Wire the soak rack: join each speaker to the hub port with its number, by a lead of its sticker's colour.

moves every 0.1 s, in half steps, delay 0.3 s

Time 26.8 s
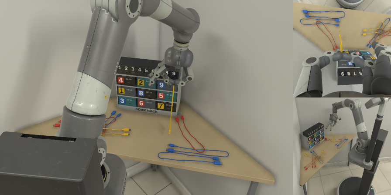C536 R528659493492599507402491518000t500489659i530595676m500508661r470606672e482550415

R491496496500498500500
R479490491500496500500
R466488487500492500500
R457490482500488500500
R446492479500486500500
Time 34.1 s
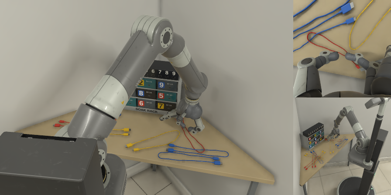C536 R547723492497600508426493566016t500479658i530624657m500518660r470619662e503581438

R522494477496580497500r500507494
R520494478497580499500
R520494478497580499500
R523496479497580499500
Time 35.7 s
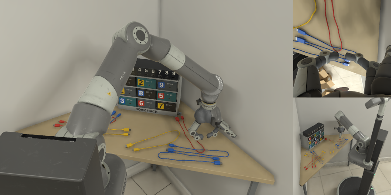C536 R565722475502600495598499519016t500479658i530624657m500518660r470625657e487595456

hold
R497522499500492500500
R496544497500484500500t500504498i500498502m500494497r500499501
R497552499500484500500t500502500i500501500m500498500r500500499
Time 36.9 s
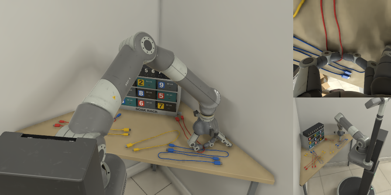C536 R564737475503600495596499530007t500483657i530623659m500514659r470622660e492603457

Ri500503497r500504496
Rt500503501i500502498m500497500r500503497
Rt500504501m500496501
hold
Rt500504500i500503497m500495500
Rt500504500m500495500
Rt500504500m500495500
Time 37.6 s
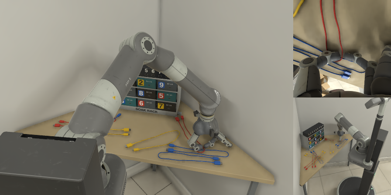C536 R564737475502600495596499529005t500485658i530622660m500513660r470621660e492603457

Rt500504500m500495500
Rt500504500m500495500
Rt500500499m500499499
Rt500503498i500503498m500495497r500503497
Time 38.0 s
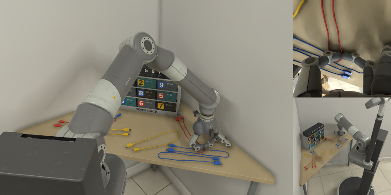C536 R564737475503600495596499529000t500488658i530621660m500509660r470621660e492603457

Rt500505497i500499501m500491495r500499501
Rt500507496i500494505m500489494r500495504
Ri500492506r500493506
R500498500i500491507r500492506
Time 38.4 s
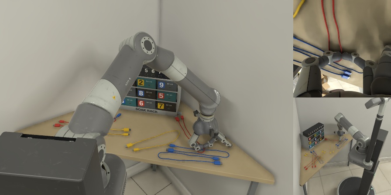C536 R564737475503600495596499529000t500488658i530622659m500508660r470620661e492603457

R499494498i500491507r500493505
R499486498i500492506r500494504
R497480499i500492506e491490500
R500486500i500495503e494496501
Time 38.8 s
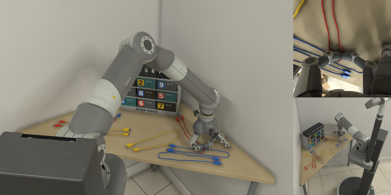C536 R565737475503600496596498529000t500488658i530617664m500508660r470613667e492603457

R500496500i500497502r500502498e498500501
hold
hold
R495476503
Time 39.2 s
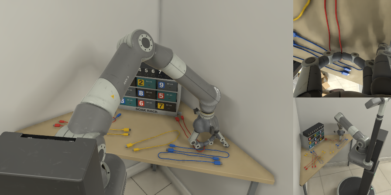C536 R564734475503600495596499529000t500488658i530606672m500508660r470604673e490601457

R488450507501500497500
R479428511502500495500
R471416513502500495500
R466408516502500495500
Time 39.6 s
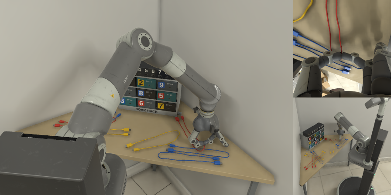C536 R563729476503600496596498529000t500488658i530605672m500508660r470602674e488597456

R466406516501500493500
R470406516e438448481
R474404514500500496500e446452479
R488404511e462454475
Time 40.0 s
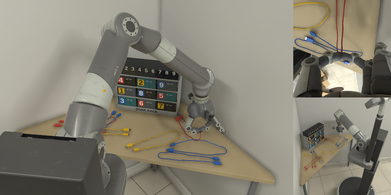C536 R556709479509600498595492529000t500488658i530605672m500508660r470602674e476582453

R500404509e480462475
R508416507e490472478
R508430507e495480482
R508442507
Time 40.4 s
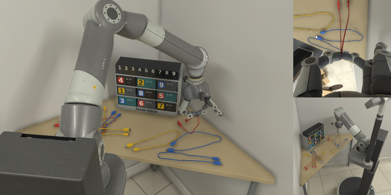C536 R553688482511599498595490529000t500488658i530605672m500508660r470602674e467572447

R507450505
R507456505
R505454504
R507442505
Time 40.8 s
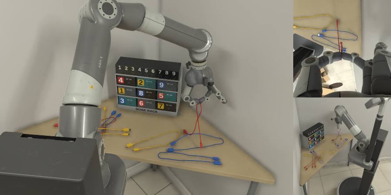C536 R555674483511599498595490529000t500488658i530605672m500508660r470602674e466568443

R508432507
R508432507
R508438507
R505462504
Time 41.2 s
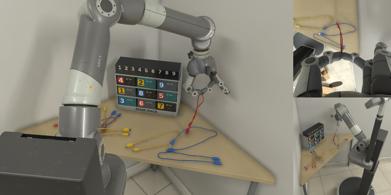C536 R556662484511599498595490529000t500488658i530605672m500508660r470602674e466565440

hold
hold
hold
hold
